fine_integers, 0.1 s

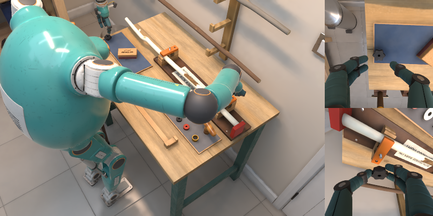R 504 -433 898, 44 13 -89, -34 94 -3, 28, tips 0 -23 145, 12 22 146, -12 24 146. L 427 357 830, -1 1 -100, -19 -98 0, 49, tips 0 34 145, 12 -32 146, -12 -32 147. Base. Camera -255 -813 1849, 41 44 -80, 72 -69 0
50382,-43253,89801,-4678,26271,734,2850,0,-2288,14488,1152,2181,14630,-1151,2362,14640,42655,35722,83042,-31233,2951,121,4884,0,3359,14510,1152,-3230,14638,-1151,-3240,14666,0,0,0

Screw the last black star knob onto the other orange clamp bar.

50169,-43188,88901,-4680,26272,730,1321,0,-857,13972,1151,1153,14303,-1151,1054,14235,42649,35716,82042,-31301,2958,206,4905,0,3383,14513,1152,-3259,14641,-1152,-3251,14659,-4,-1,0
